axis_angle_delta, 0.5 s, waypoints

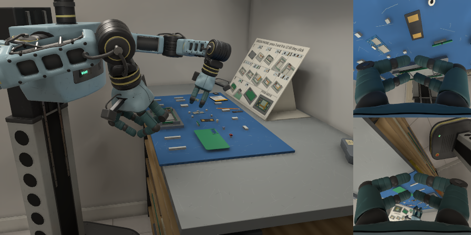R 418 -320 139, 7 33 -94, -98 19 0, 4, tips 19 -10 109, 19 10 109, -19 9 109, -19 -10 109. L 448 151 58, -36 -3 -93, 7 -100 0, 5, tips 19 11 110, 19 -10 109, -19 -11 109, -19 10 109. Base. Camera 651 -918 401, -23 91 -33, 97 24 -1

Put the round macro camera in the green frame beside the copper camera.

right position: 0.0 -0.1 0.0; rotation: 0.90 0.30 0.31 0.1; gripper: 0.4; index: 0.0 0.1 0.0; middle: 0.0 0.0 0.0; ring: 0.0 0.0 0.0
left position: 6.1 -0.9 -0.8; rotation: 0.06 -0.13 -0.99 8.4; gripper: 0.5; thumb: 0.0 0.0 0.0; index: 0.0 0.0 0.0; middle: 0.0 0.0 0.0; ring: 0.0 0.0 0.0
base: 0.0 0.0 0.0
